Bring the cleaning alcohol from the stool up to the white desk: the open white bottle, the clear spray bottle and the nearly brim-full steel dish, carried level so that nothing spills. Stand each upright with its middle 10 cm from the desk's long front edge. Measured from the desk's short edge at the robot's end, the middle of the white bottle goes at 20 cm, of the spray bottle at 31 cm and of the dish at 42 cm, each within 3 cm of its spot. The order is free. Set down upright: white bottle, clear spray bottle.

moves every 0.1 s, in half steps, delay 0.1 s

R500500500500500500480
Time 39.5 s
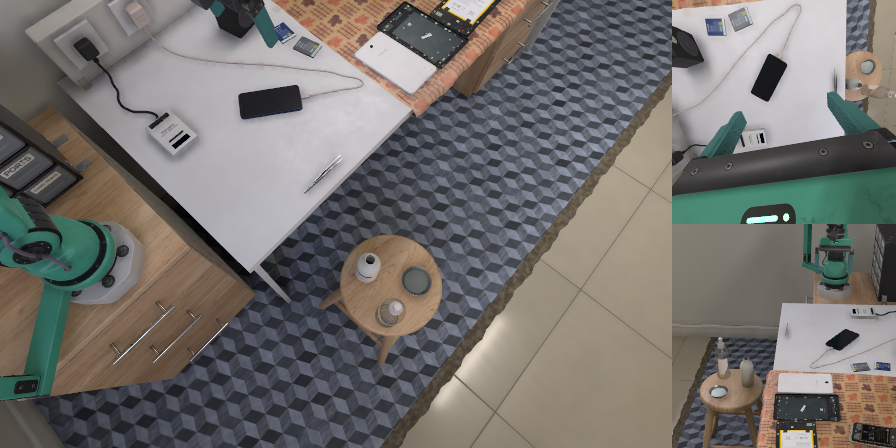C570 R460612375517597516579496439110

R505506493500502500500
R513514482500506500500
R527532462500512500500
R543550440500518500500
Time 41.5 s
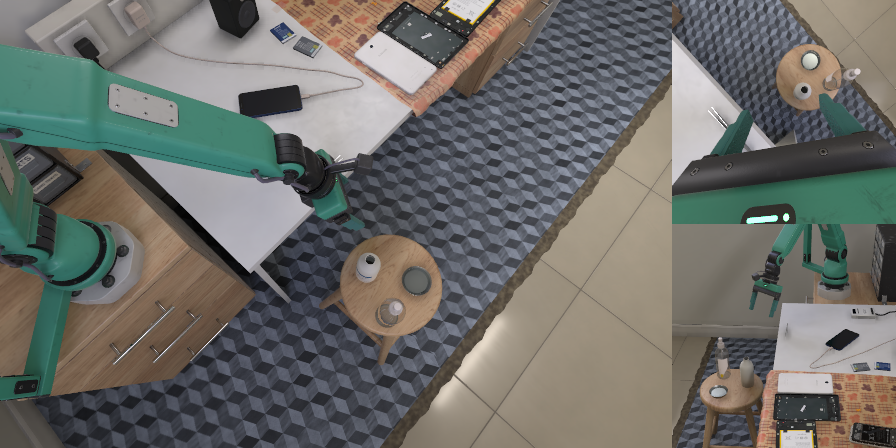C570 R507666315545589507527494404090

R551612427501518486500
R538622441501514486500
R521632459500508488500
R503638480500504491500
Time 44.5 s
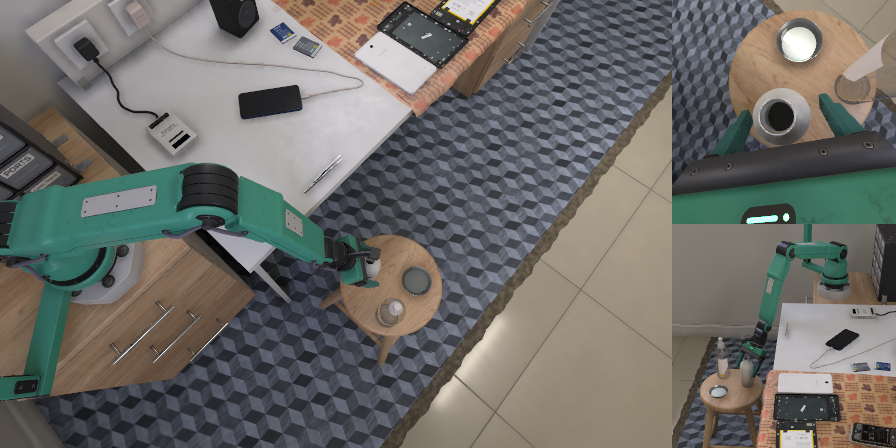C570 R520739305554584504519493402070

hold
hold
R501500497500500500491
R501492497
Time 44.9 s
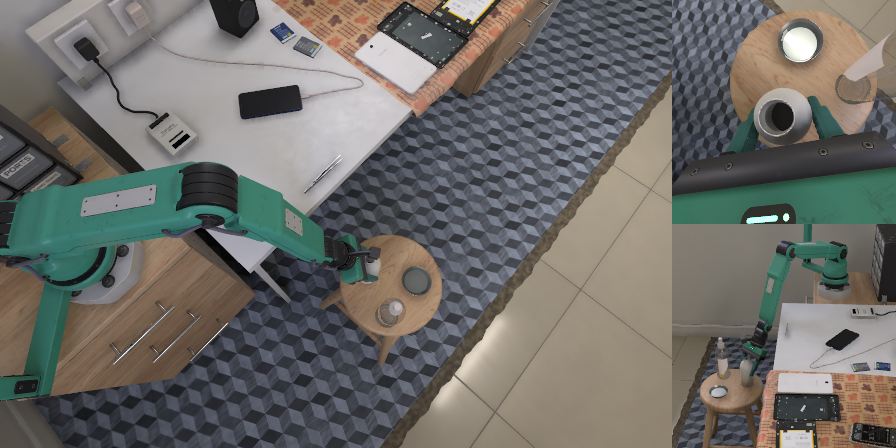C570 R520738305554584504519493402062

R500480496
R501460497
R502448499
R500448500
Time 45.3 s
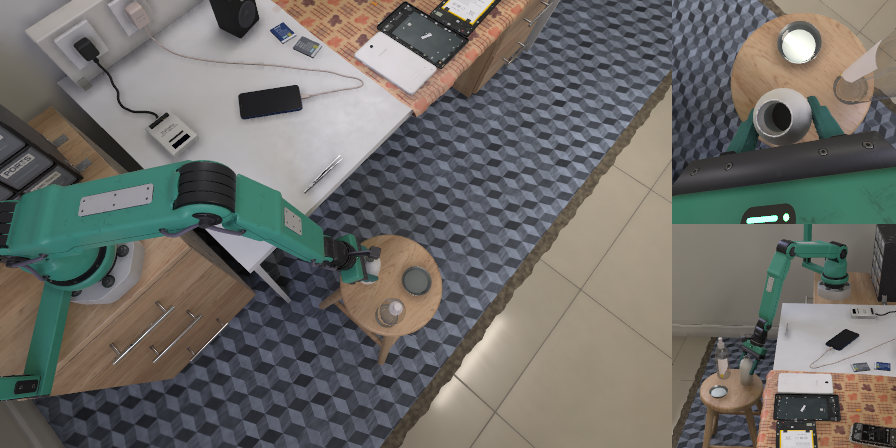C570 R520735305554584504519493402062

R500460500
R500476500
hold
hold
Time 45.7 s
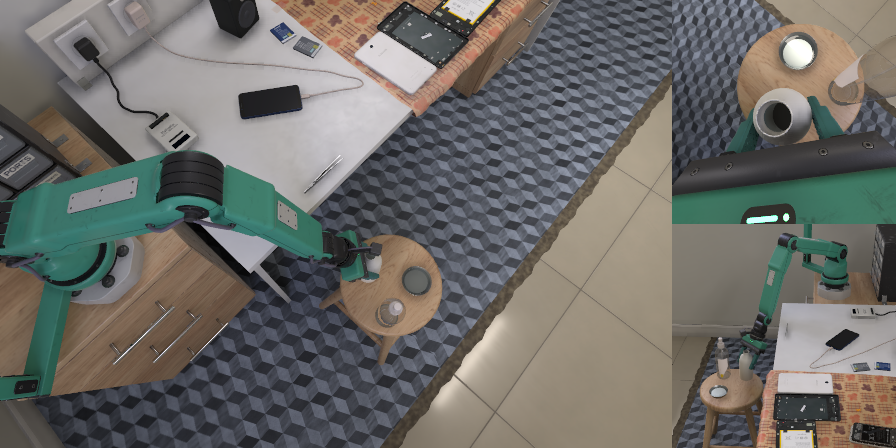C570 R520729305554584504519493402062

hold
hold
hold
hold
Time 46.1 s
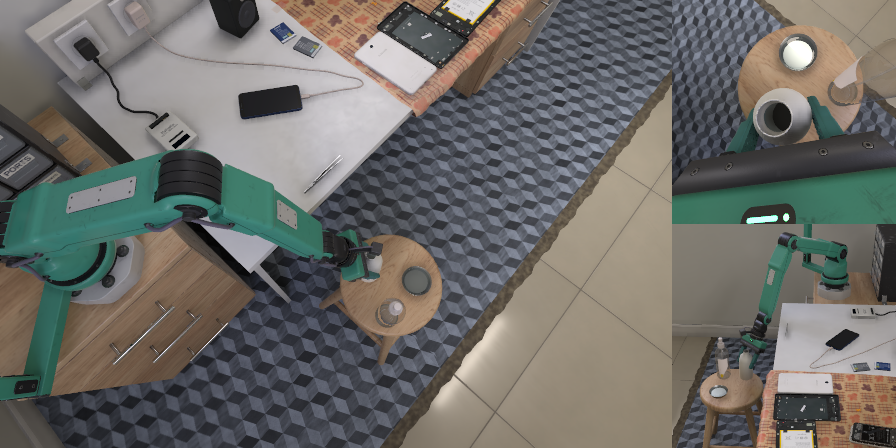C570 R520729305554584504519493402062

hold
R499484503
R499466503
R497430504
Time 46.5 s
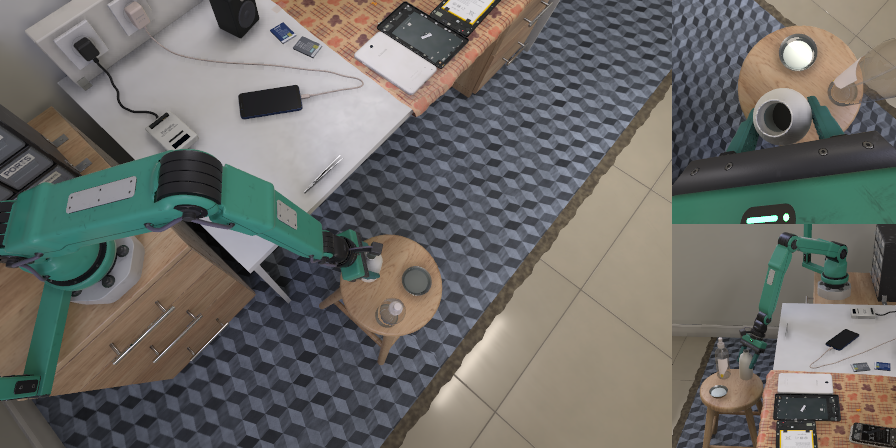C570 R520728305554584504519493402062

R493402504
R488378507500498500500
R483366511
R476362515500496500500
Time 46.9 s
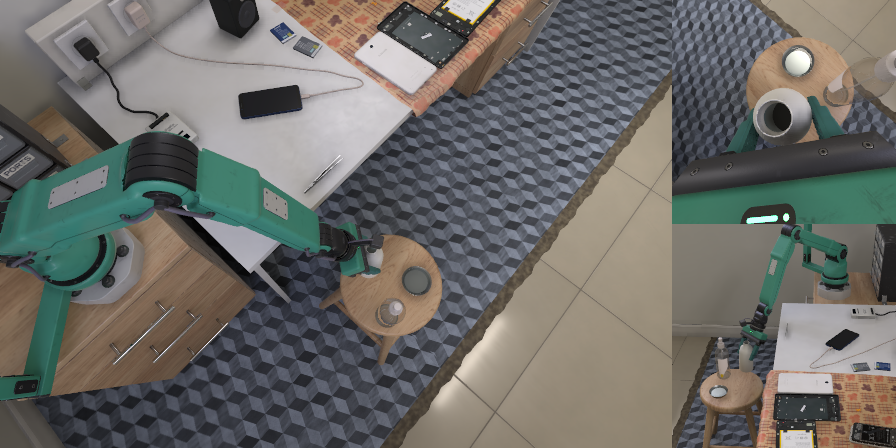C570 R519712306554584505519493402062

R472362520500496500500
R467364523500494500500
R462364527500494500500
R457366530500492500500
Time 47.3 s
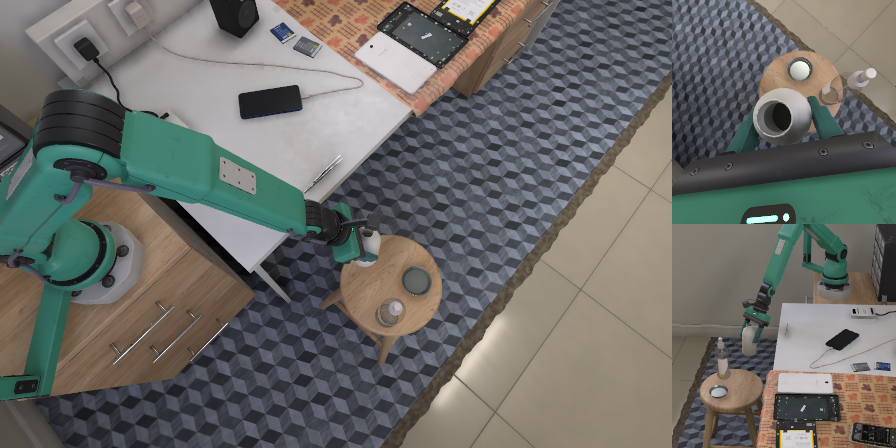C570 R514690309554584506521493403062

R453368535500492500500
R447374540500490500500
R441378546500488500500
R431388553500486500500
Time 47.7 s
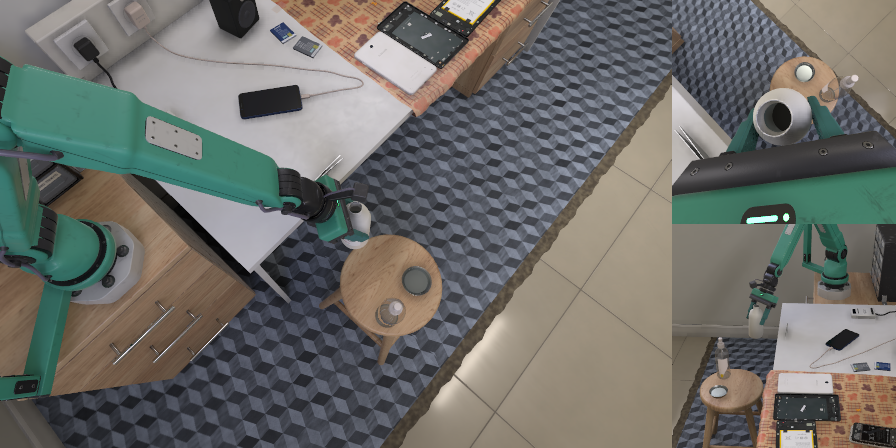C570 R507668314554584508526493404062

R422396561500484500500
R413410570501480502500
R406424578501478502500
R398446585501474502500
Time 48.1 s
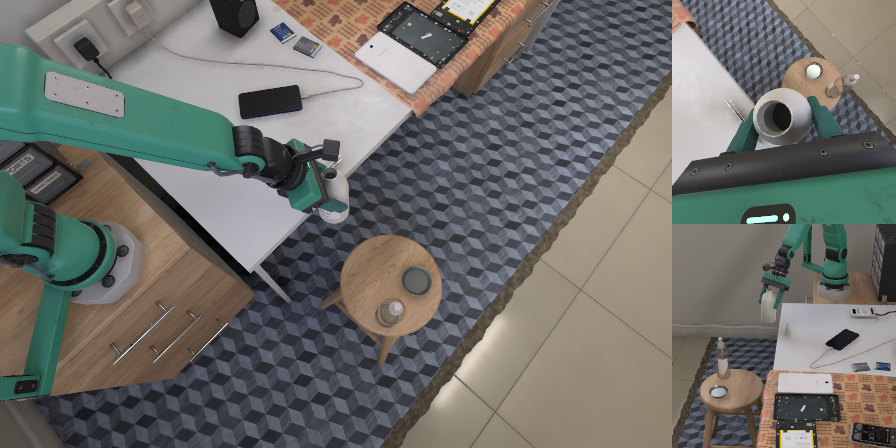C570 R494652324553584513535493407062

R394470590500472500500
R395506587500472500500
R405538581500472500500
R425562563500478500500
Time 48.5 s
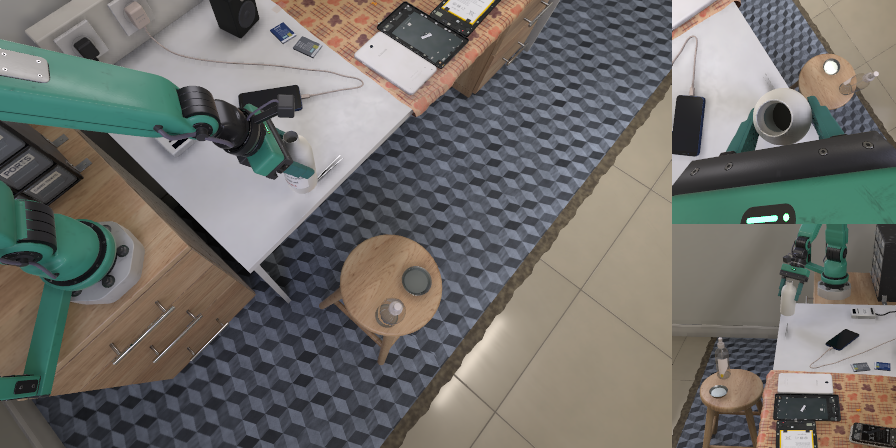C570 R477648337551584521548493413062

R450570546500484500500
R470564525
R486550512
R496530505
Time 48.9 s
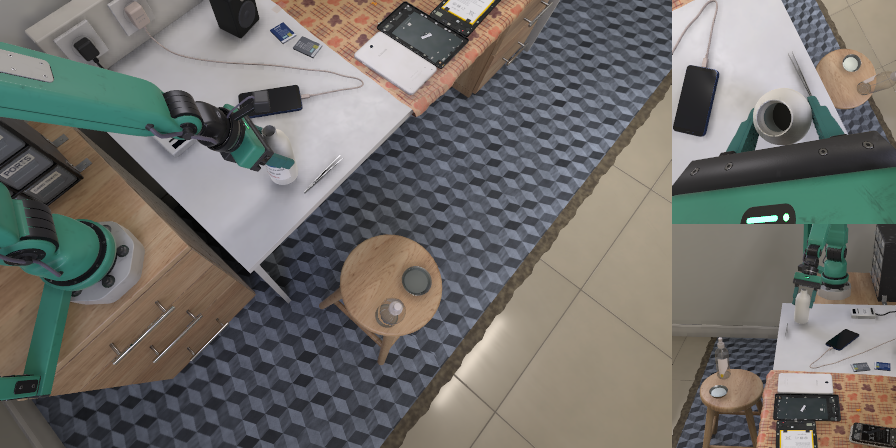C570 R469658344549584525556493417062

hold
hold
hold
R500504500500500500528
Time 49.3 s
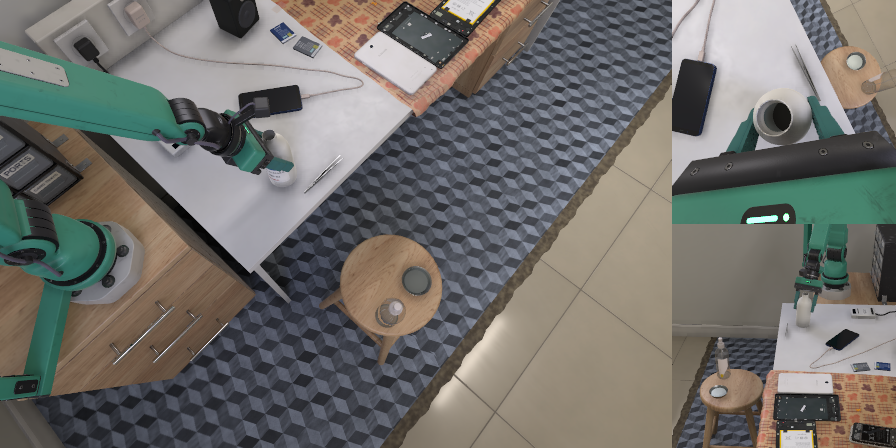C570 R469661344549584526556493417062

hold
hold
hold
hold
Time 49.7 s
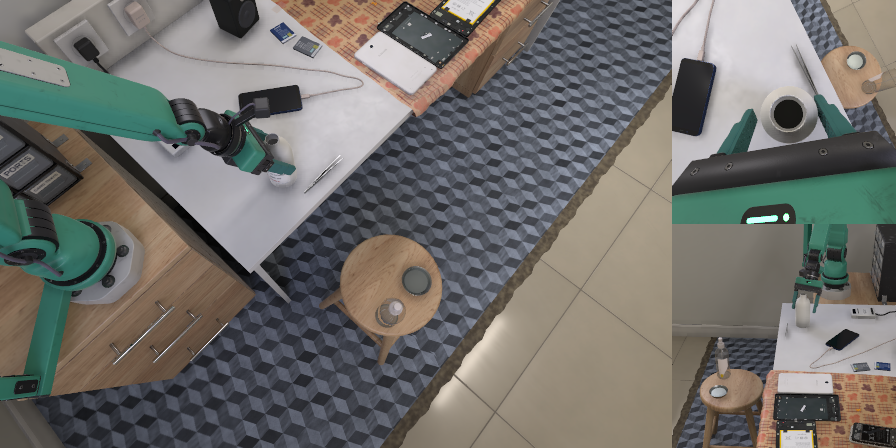C570 R469661344548584526556493417090

hold
R499496498
R495484496
R489464492
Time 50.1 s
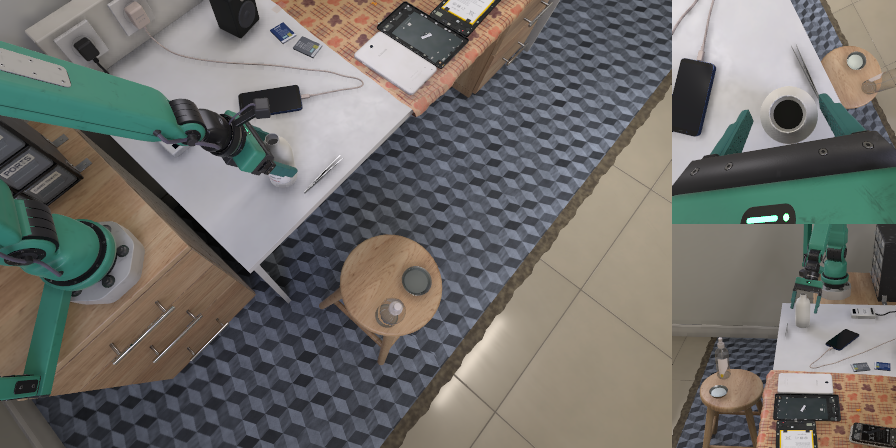C570 R469661344549584526556493417090

R482432483500502500500
R477406469500504500500
R484392445500512500500
R497398420500520500500
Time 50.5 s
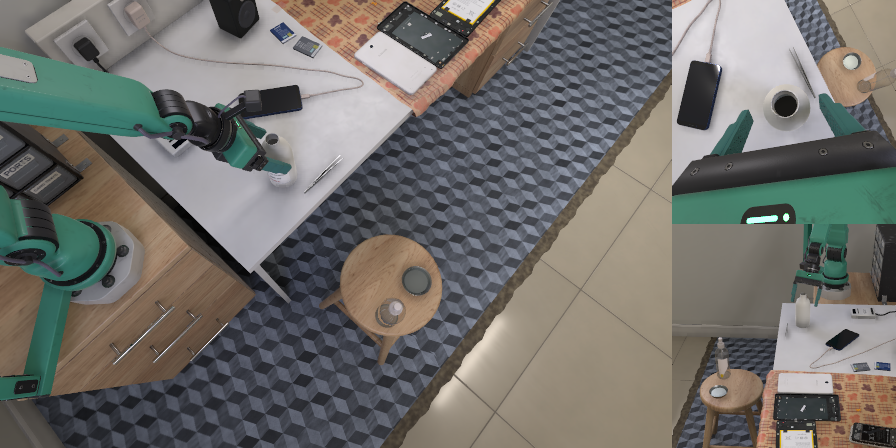C570 R466648340549583524554493416090

R521422393498530501500
R543450379498536501472
R565486372500538500500
R579514373500538500500
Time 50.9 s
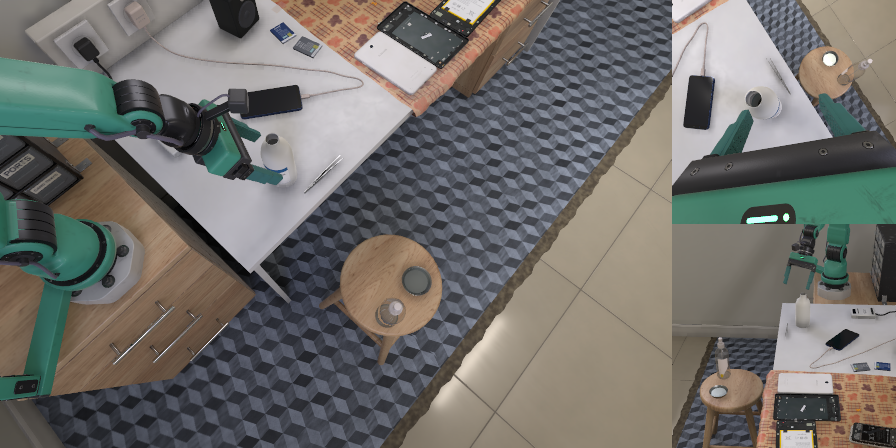C570 R469638325552584517541493409088

R590540381500536500500
R594556388500532500500
R596568396499528498500
R596576400499526498500
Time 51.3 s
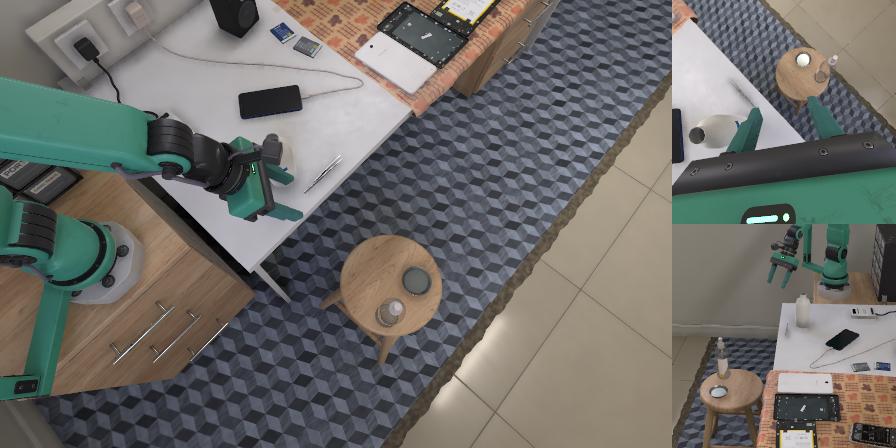C570 R483643307554584507523493403062

R595584407499522498500
R594590413499520498500
R593596420499518498500
R590600424499516498500
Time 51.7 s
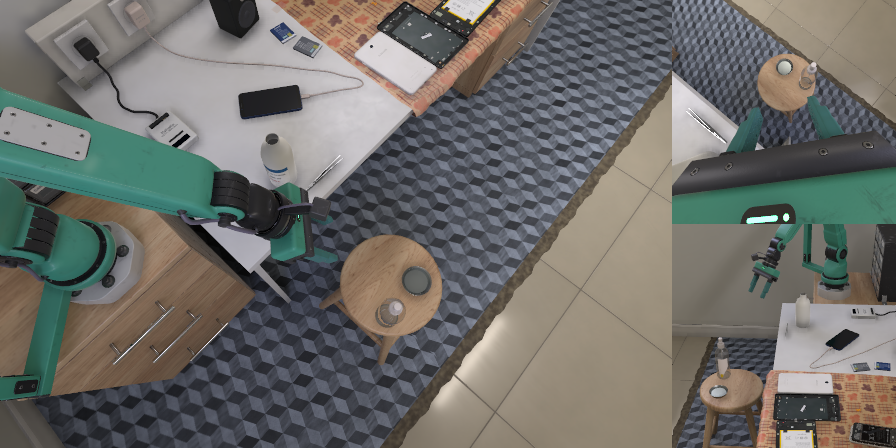C570 R499656293555584500511493401062

R589604429499514498500
R586608433499512498500
R583614439499510498500
R578620446499508498500
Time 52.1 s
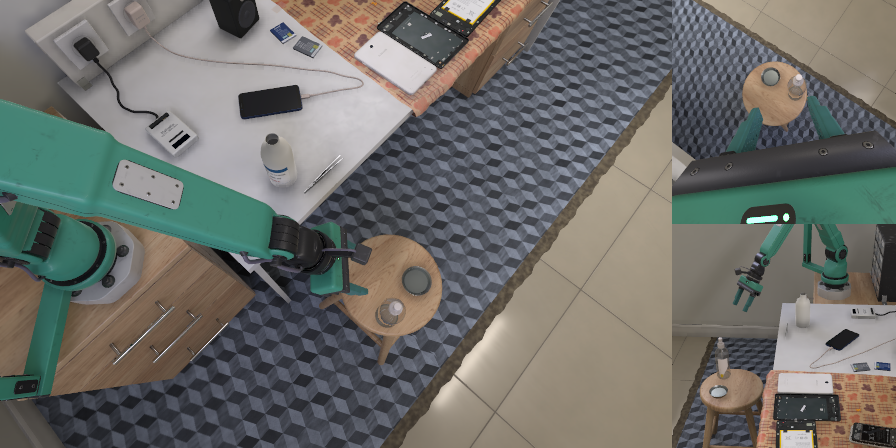C570 R513672283555583496503493400062

R569624456499506498500
R558624464499506498500
R543606474
R526582486
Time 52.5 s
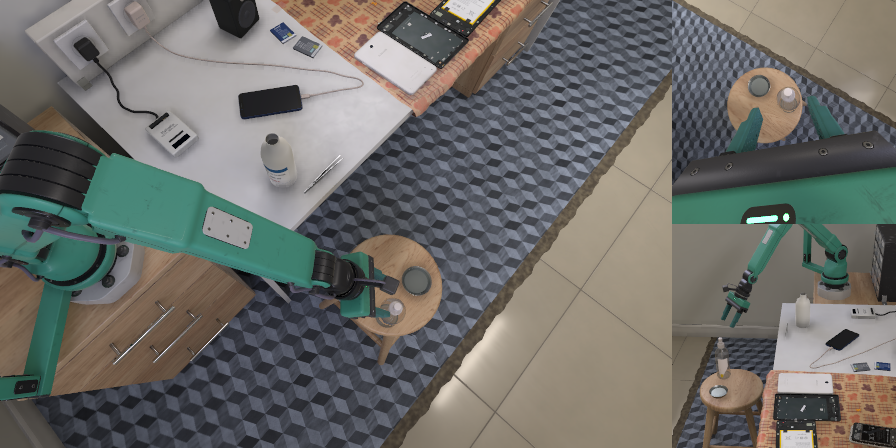C570 R524691276555583494499493400062

R513550495
hold
hold
R500504500
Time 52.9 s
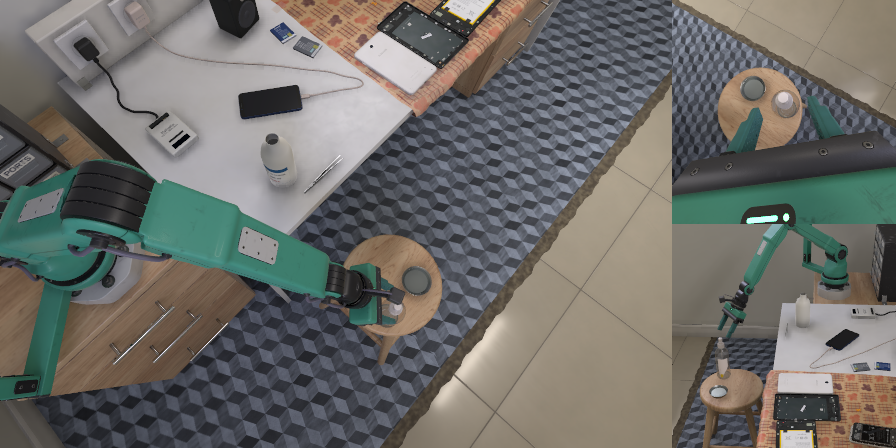C570 R526699275556583493499493400062

hold
hold
R506514499
R513530500
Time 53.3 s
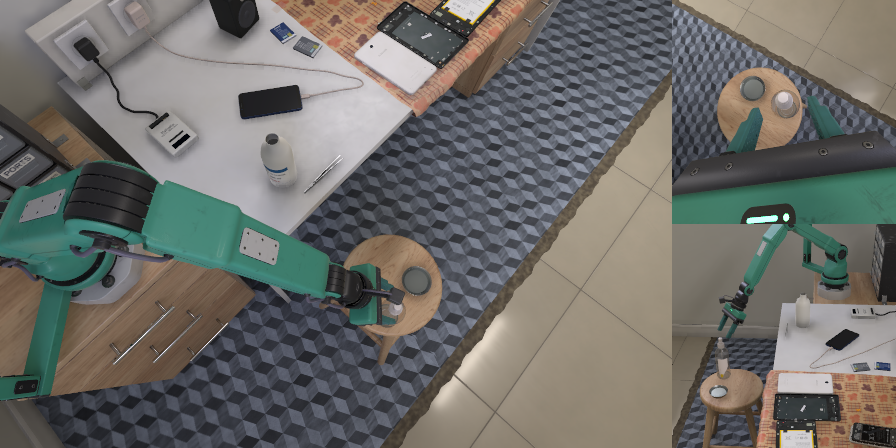C570 R526700275556583493499493400062

R524556498
R530574497500500500500
R530572497
R524558498
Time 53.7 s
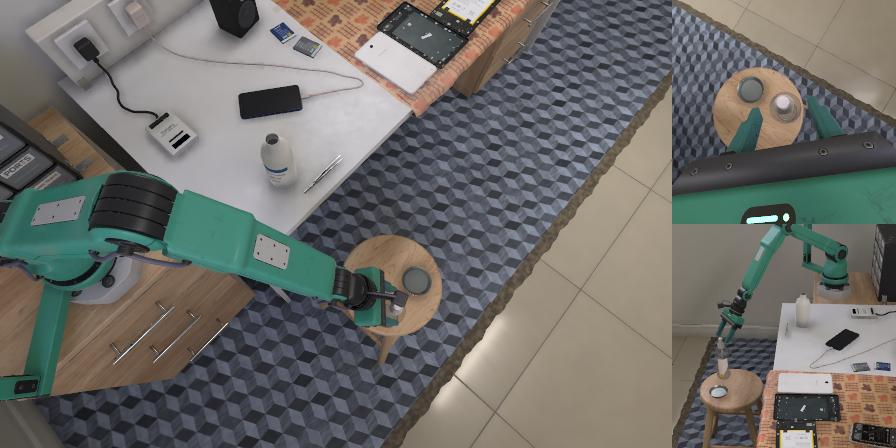C570 R530709274555583493499493400062

R515534499
hold
hold
R500502500500500500460
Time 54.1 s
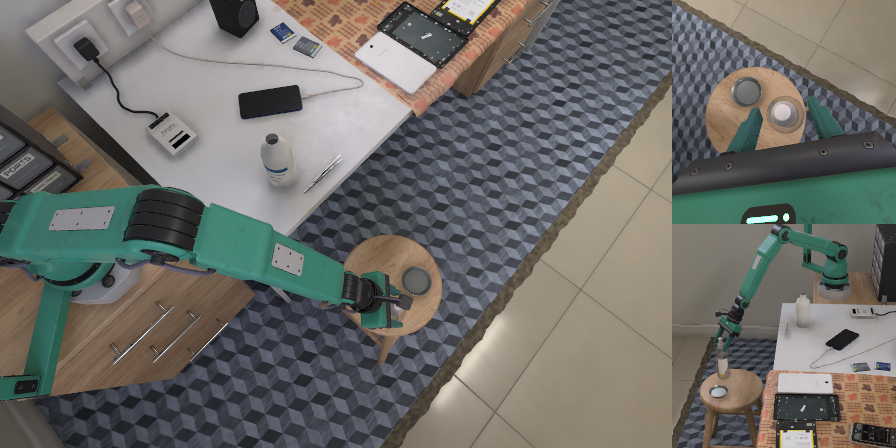C570 R533714274556583493499493400062

hold
hold
hold
hold
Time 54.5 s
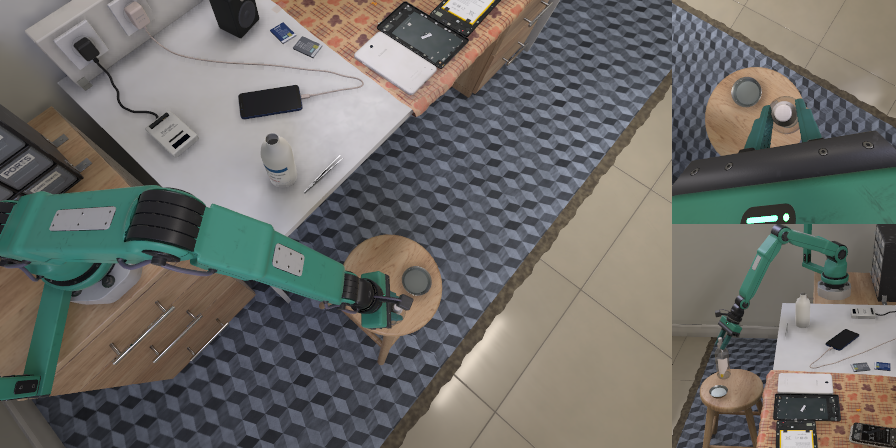C570 R533715274556583493499493400031

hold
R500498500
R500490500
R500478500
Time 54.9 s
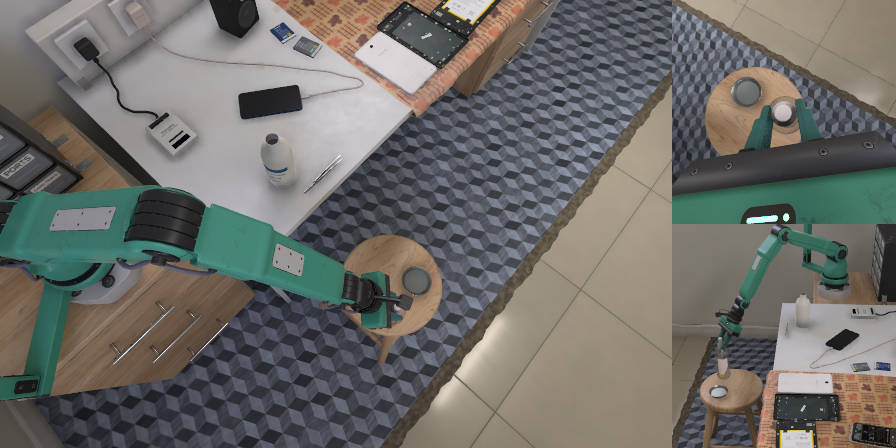C570 R533715274556583493499493400031

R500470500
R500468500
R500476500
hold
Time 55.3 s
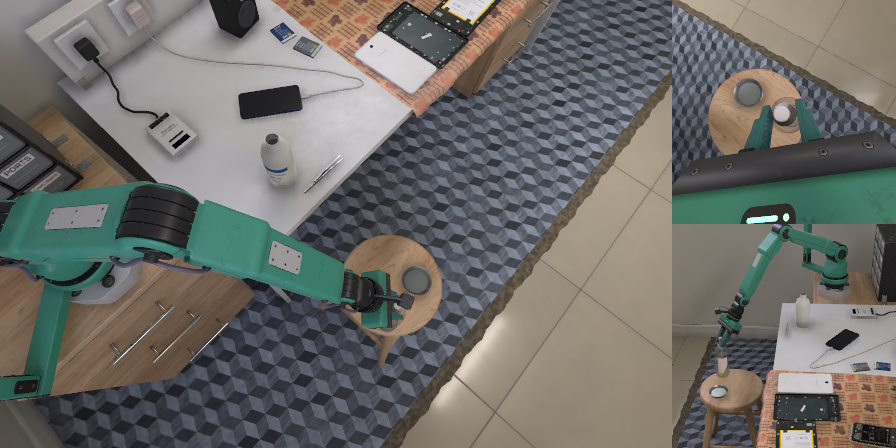C570 R533710274556583493499493400031

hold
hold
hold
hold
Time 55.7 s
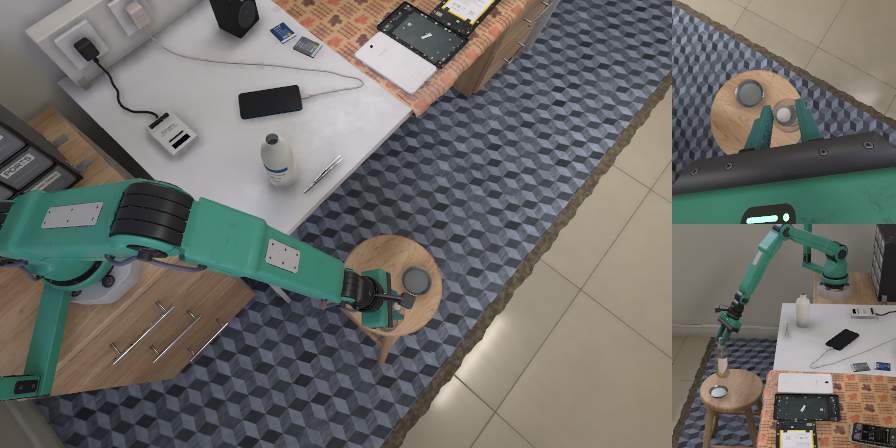C570 R533709274556583493499493400031

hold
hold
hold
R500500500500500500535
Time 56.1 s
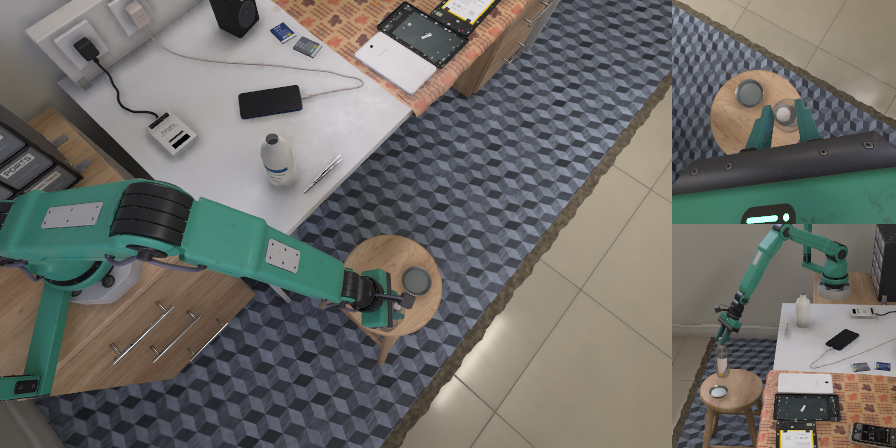C570 R533709274556583493499493400023

hold
hold
hold
hold
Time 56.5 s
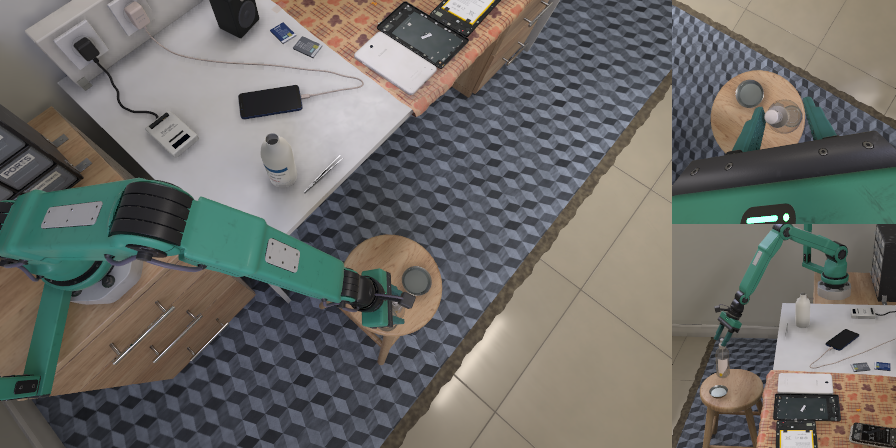C570 R533709274556583493499493400062

hold
hold
hold
R500500488500502500500
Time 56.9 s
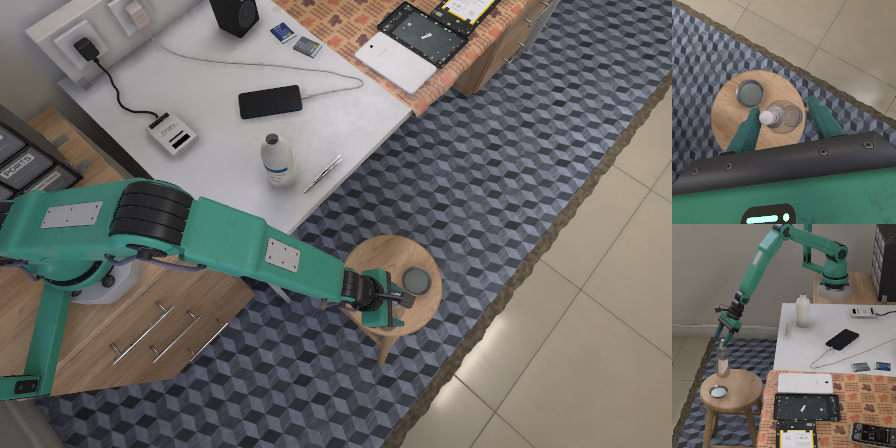C570 R533709274556583493499493400062

R500500479
R501500472500504500500
R500500470500504500500
R499498473500504500500
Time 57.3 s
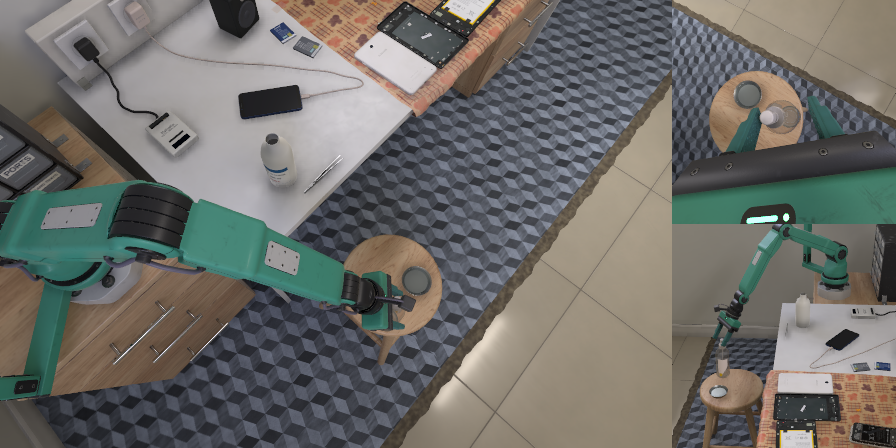C570 R533709272556583492497493400062

R498494476500504500500
R492484486
R487472493
R481464499
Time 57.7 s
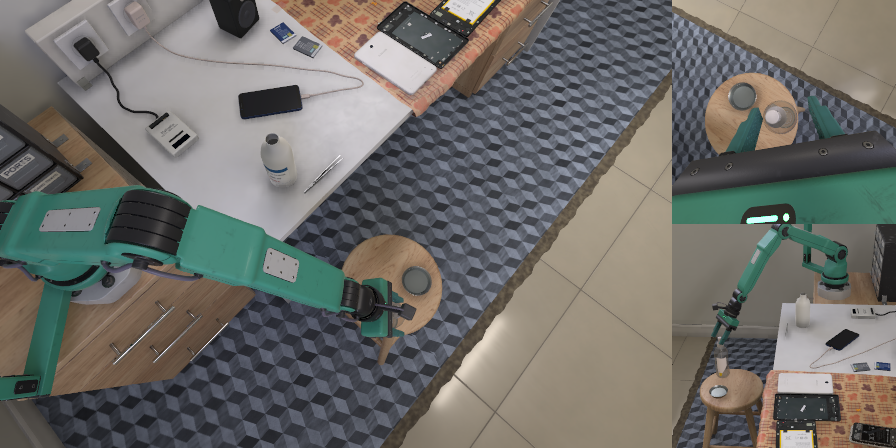C570 R532707269555583491495493400062

R480462502
R485472501
hold
hold
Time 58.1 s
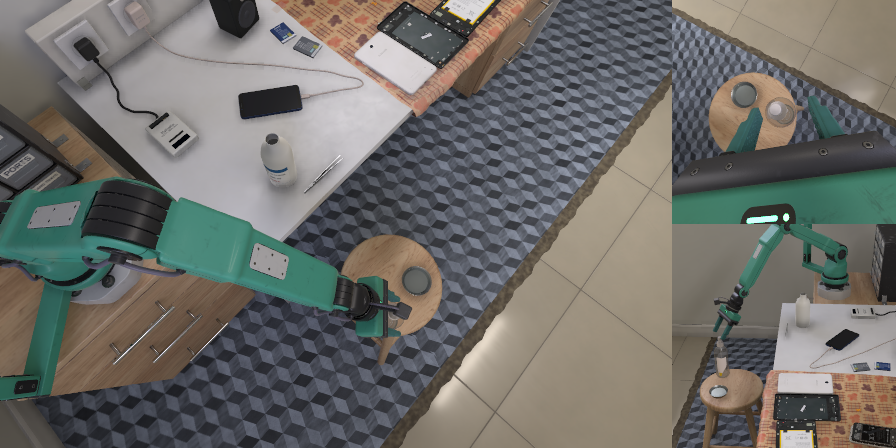C570 R529702269555583491495493400062

hold
hold
hold
hold
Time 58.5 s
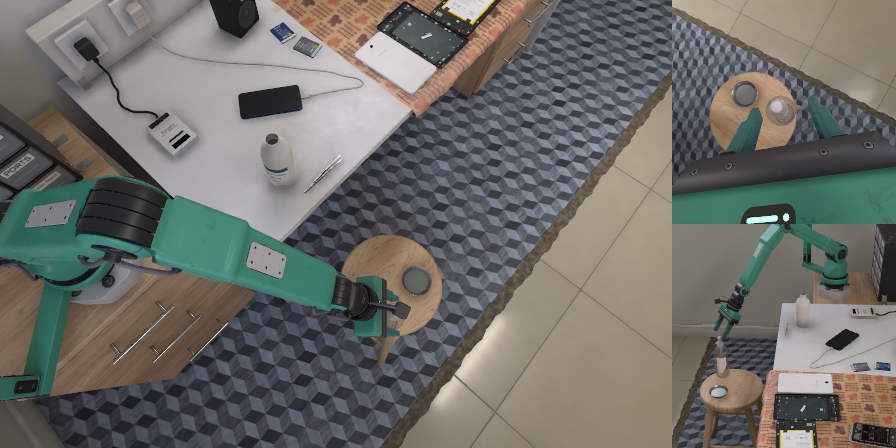C570 R529702269555583491495493400062

R491500512500498500536
R479504528500496500500
R464510559500490500500
R453518585500486500500
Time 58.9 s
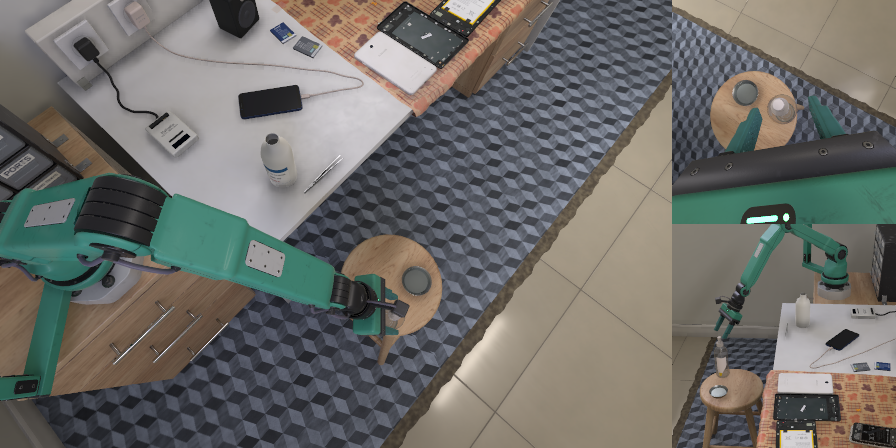C570 R527702271556583492496493400085

R461530608500480500500
R481542615500478500500
R517556611499478498500
R547570600501482497500
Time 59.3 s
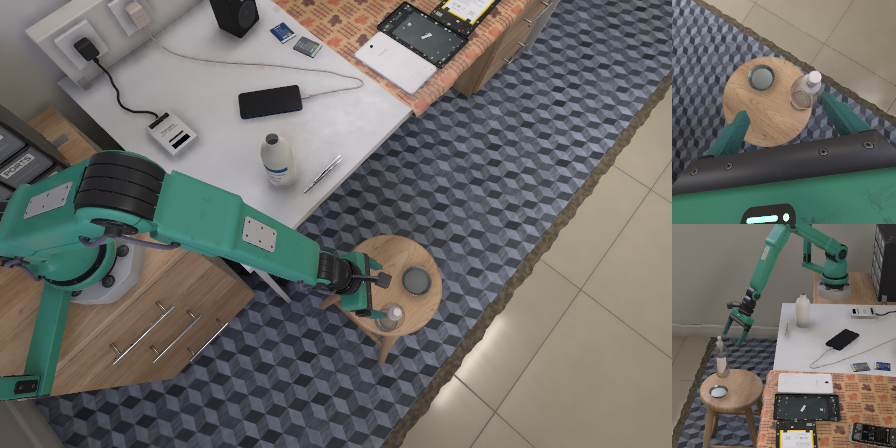C570 R522707287556583498507492401098

R575580580501486497500
R588588557501490497500
R594596531
R591602508500500496500
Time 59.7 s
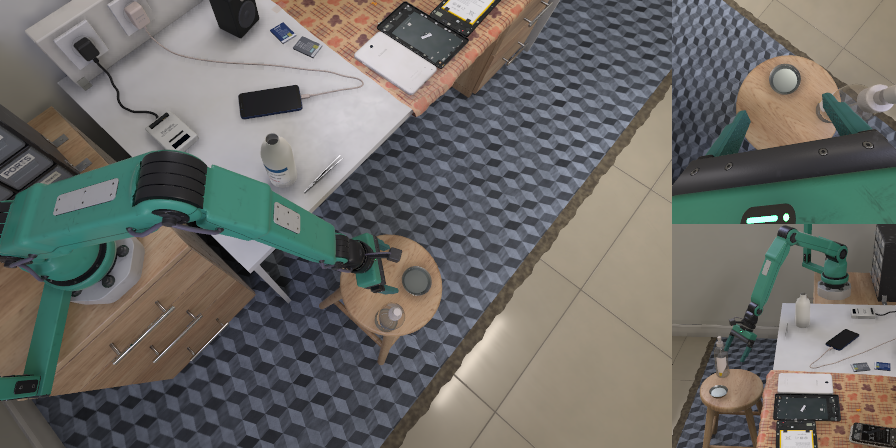C570 R533720300557582502515492401098

R582608492
R568608483501504497500
R548592483
R528570489
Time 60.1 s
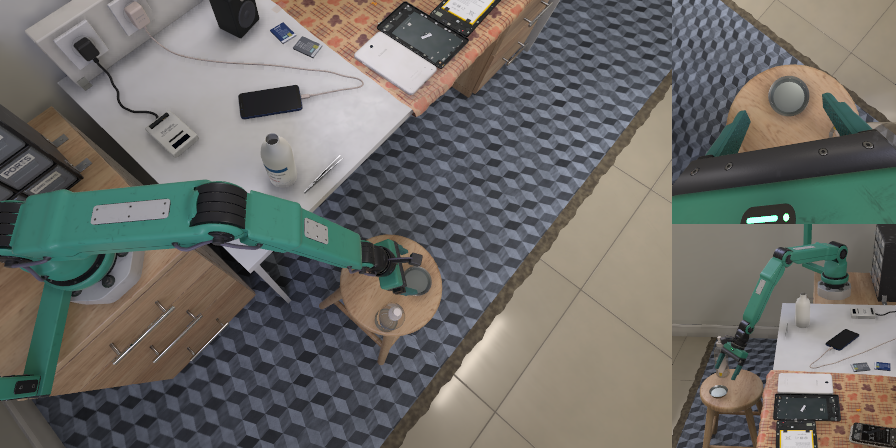C570 R546737299558581502514492401098

R514542492
hold
hold
hold
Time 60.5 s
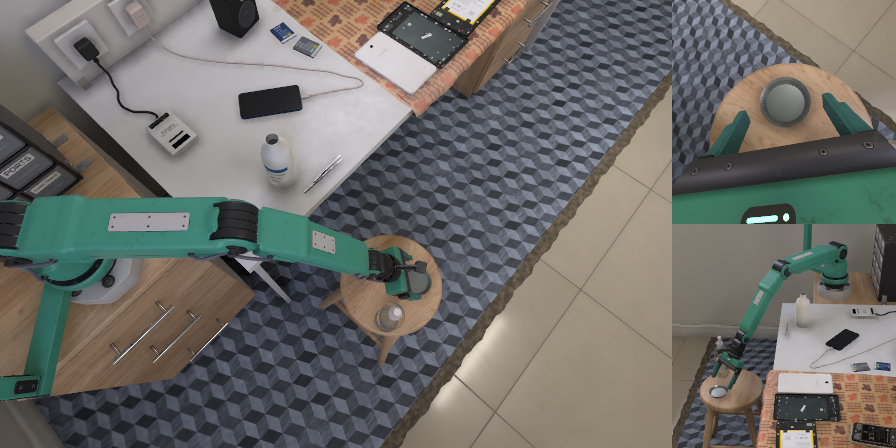C570 R549744298558581502513492401098

R500500500
hold
R503506501
R509516500
R518532499
R527546499
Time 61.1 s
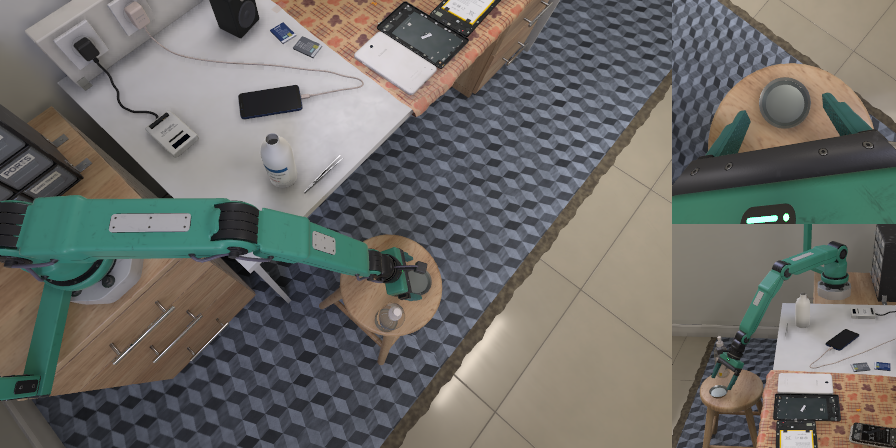C570 R550746298558581502513492401098

R528548501
R523540501
R514526501
hold
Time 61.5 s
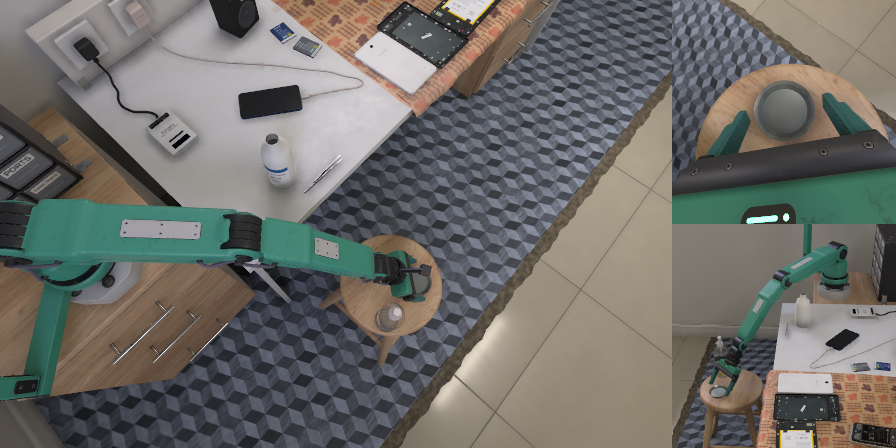C570 R554753298558581502513492401098

hold
hold
hold
R500500500500500500477
hold
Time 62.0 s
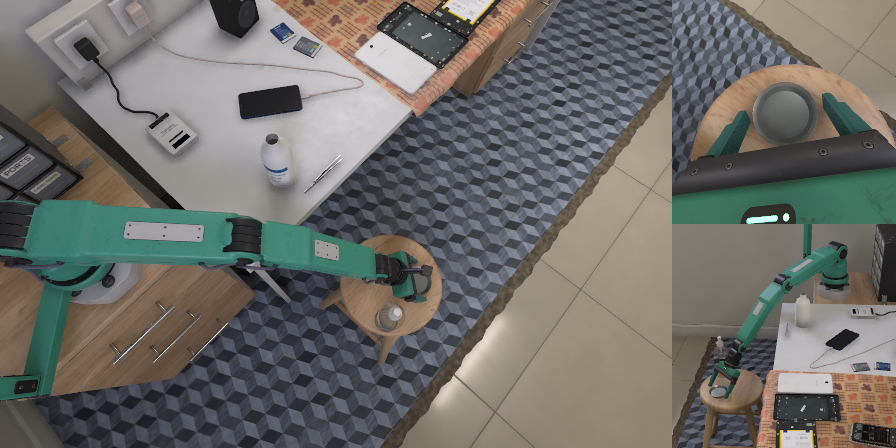C570 R554754298559581502513492401098

hold
hold
hold
hold
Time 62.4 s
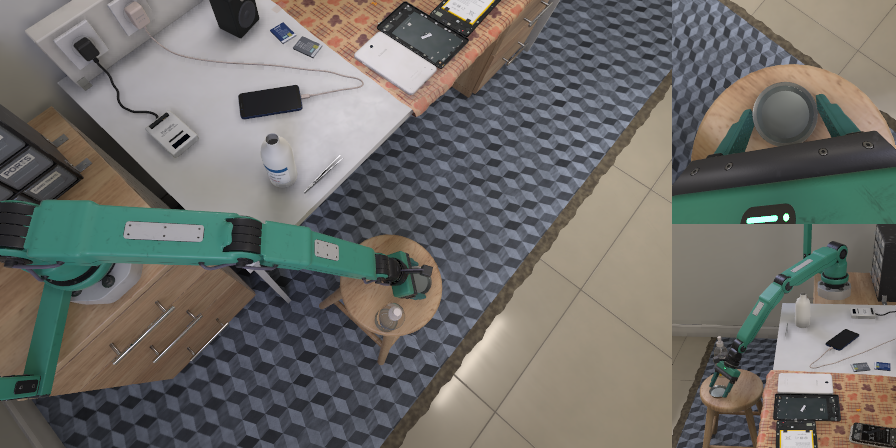C570 R554754298558581502513492401083

R502498499
R502492499
R500482500
R500470500
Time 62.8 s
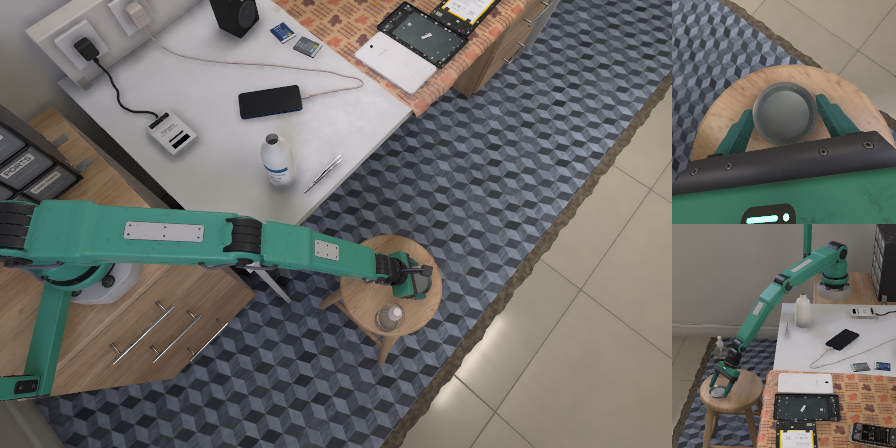C570 R554753298558581502513492401083

R500460500
R500454500
R500458500
R500468500
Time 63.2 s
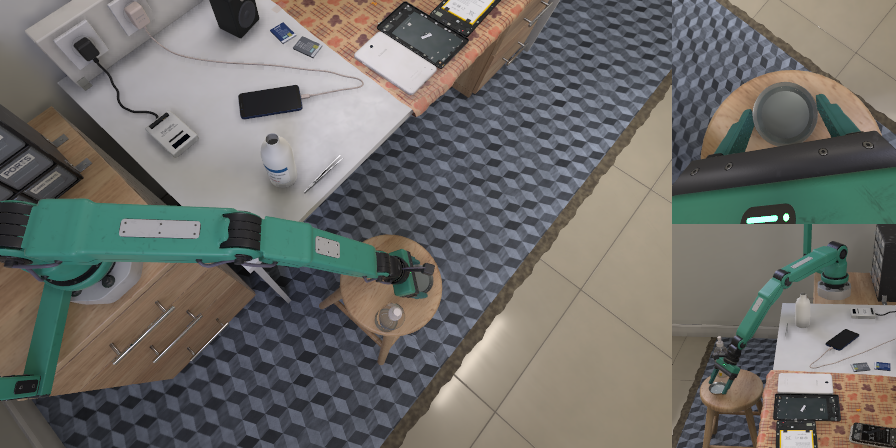C570 R554747298559581502513492401083

R500480500
hold
hold
hold
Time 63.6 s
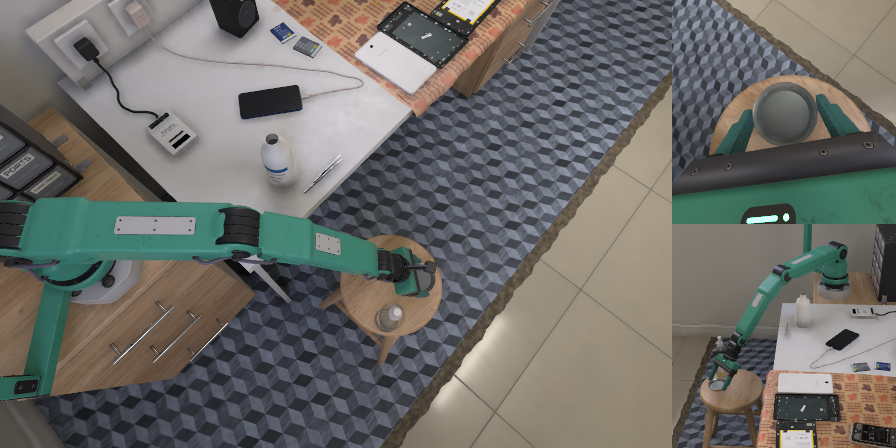C570 R554744298558581502513492401083

hold
hold
hold
R500488500
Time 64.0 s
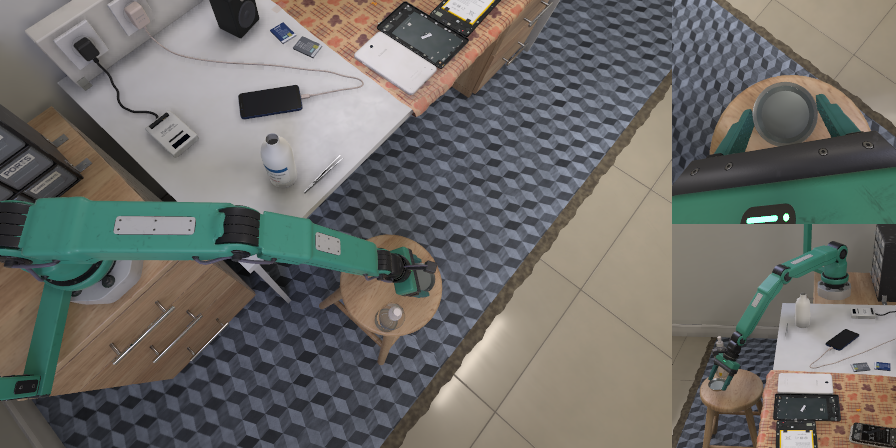C570 R554744298558581502513492401083

R500474500
R497446506
R492420515500498500500
R484394529500496500500
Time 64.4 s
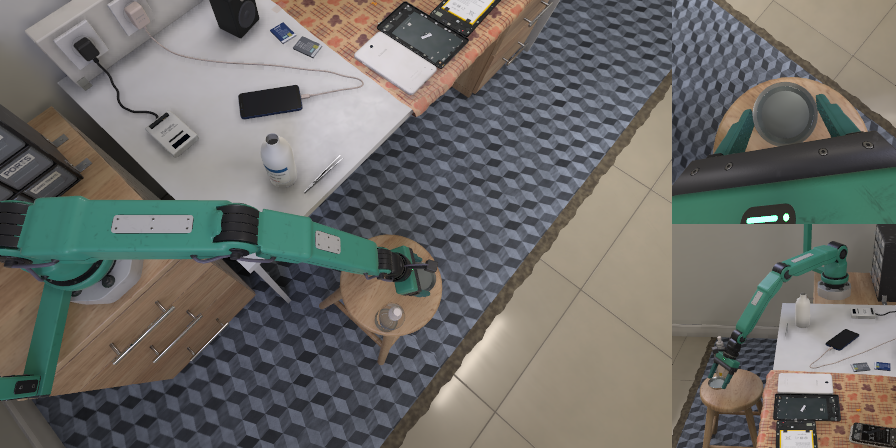C570 R554739299559581502513492401083

R477378542500492500500
R470372557500490500500
R464372567500488500500
R457376576500488500500
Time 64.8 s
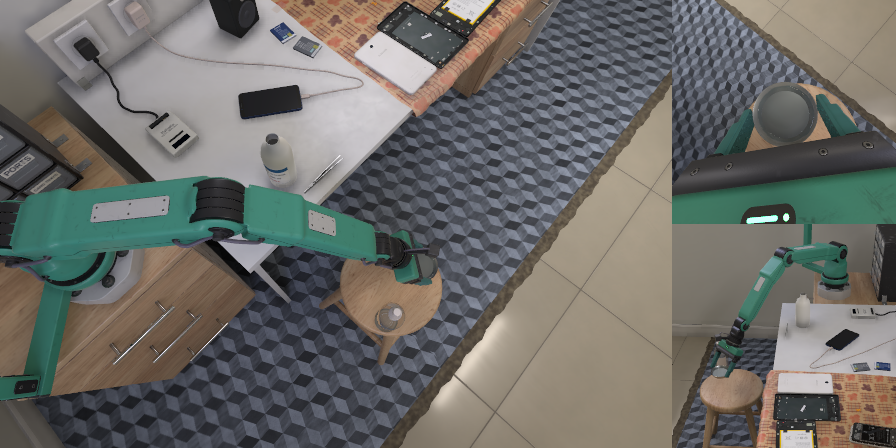C570 R550720305559581504517492402083

R455380584501486502500
R452386588501484502500
R450388593499484503500
R449392594500482500500
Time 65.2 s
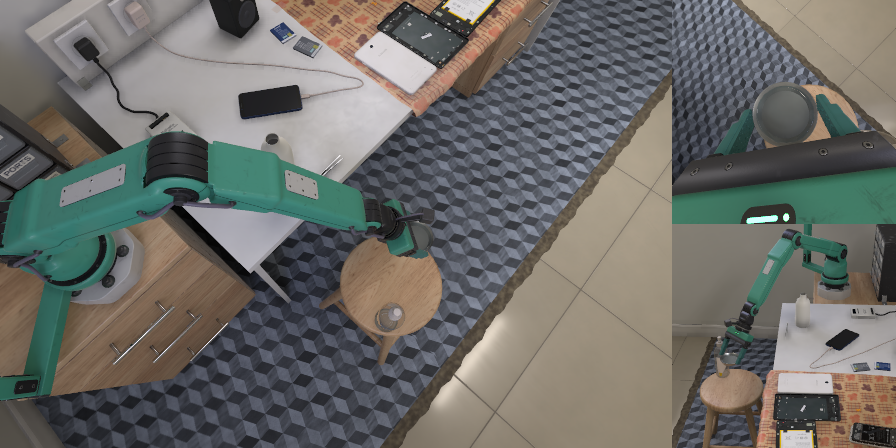C570 R543700318558581508525492403083

R448392597500482500500
R445396600500482500500
R444398603500482500500
R442404607501480502500
